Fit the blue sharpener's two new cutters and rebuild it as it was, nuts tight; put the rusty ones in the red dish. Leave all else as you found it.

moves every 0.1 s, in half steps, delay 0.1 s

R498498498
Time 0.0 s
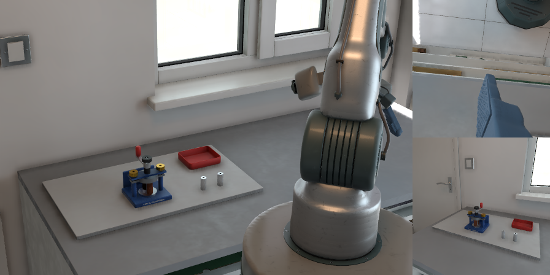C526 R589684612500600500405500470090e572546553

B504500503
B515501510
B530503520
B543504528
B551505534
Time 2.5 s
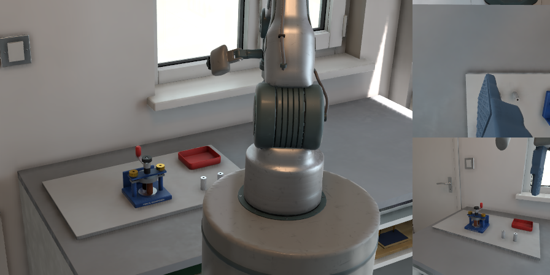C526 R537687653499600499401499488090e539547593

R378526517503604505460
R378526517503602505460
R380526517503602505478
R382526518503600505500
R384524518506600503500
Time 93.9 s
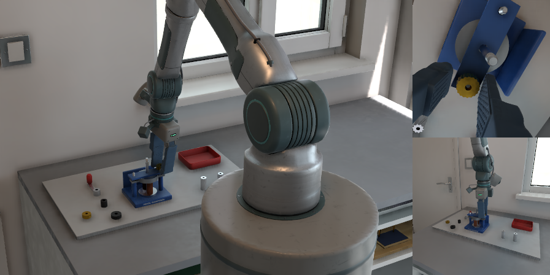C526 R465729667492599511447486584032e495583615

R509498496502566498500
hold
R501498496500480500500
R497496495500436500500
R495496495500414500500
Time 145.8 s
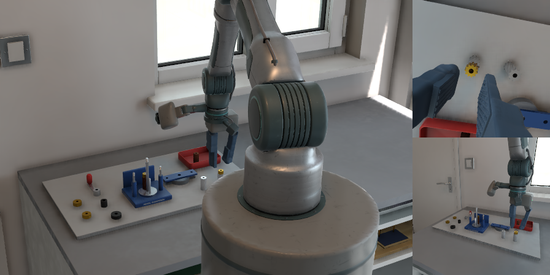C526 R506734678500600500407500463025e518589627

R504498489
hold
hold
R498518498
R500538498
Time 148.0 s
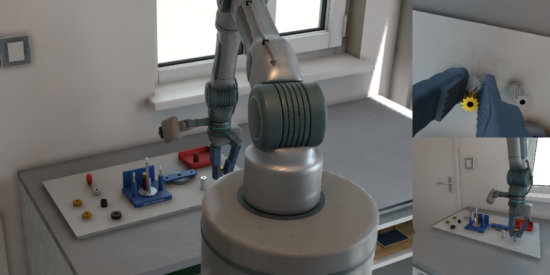C526 R508742676500600499407500463015e518594629

R485452491
R458452477
R426452463
R405452455500502500500
R397452451
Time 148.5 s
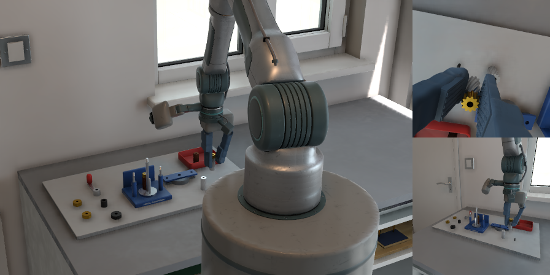C526 R500730672500600500407500463015e513583623

R395452451
R395452451500502502500
R395452451
R401456452
R420464462
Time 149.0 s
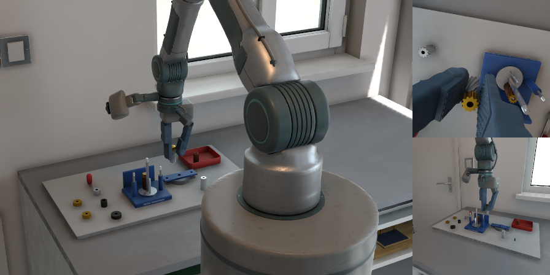C526 R472718660500600500407500464015e498574611

R444474473500502502500
R472484486
hold
R502498498
hold
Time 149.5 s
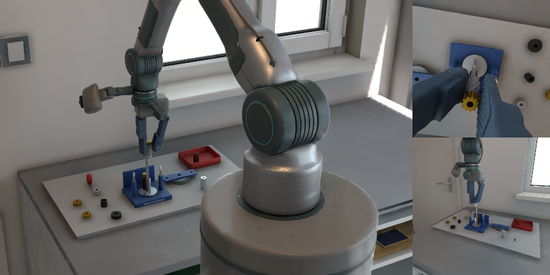C526 R459712654500600500406499465015e492571605

hold
hold
R504496501
hold
R504498501
hold
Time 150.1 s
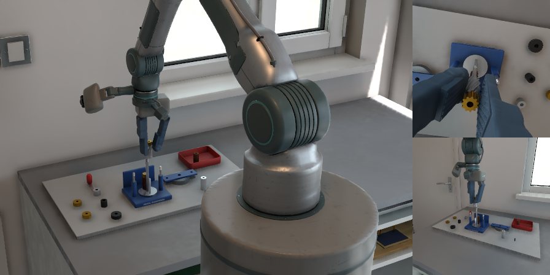C526 R459712654499600500406499465015e492571605

R502498498
hold
R502512498
R500540498
R500564498
R500570498
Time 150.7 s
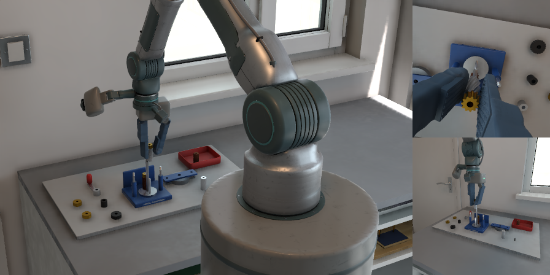C526 R459716654499600499406499465015e491574607

R502556498
R502532498
R502512498
hold
R502500498
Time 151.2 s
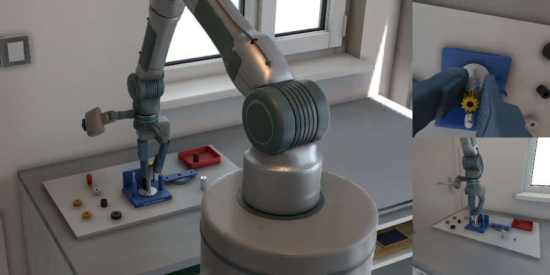C526 R459729654499600500406499465015e488583611

hold
hold
R502512498
R502526498
R502534498
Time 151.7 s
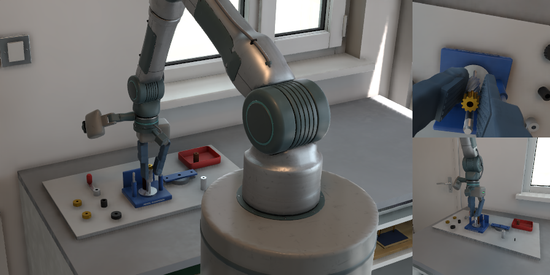C526 R459731654499600500406499465015e488584612

R502532498
R502522498
R502512498
R502506498
R502504498
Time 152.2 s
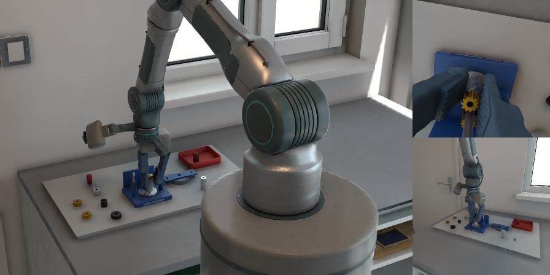C526 R459738654499600500406499465015e486589614

R502504498
R502506498
R502506498
R502504498
R502502498
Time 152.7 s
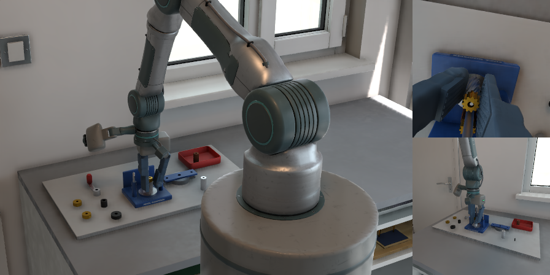C526 R459740654499600500406499465015e486591615

hold
hold
R502500498500500500510
hold
hold
hold
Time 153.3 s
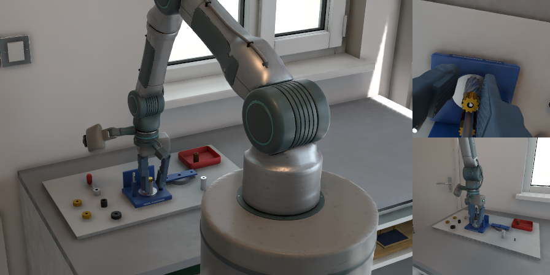C526 R459740654499600500406499465025e486592615

R500486498
R498464498
R498434498
R500406498
R500402498
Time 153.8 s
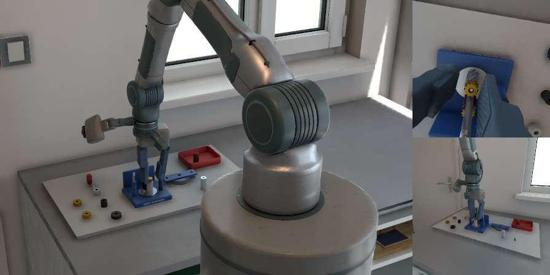C526 R459731654499600500406499465025e487586613

R502418498
R502448498
R500476500
R495494507497494504500
R485498524493482515500
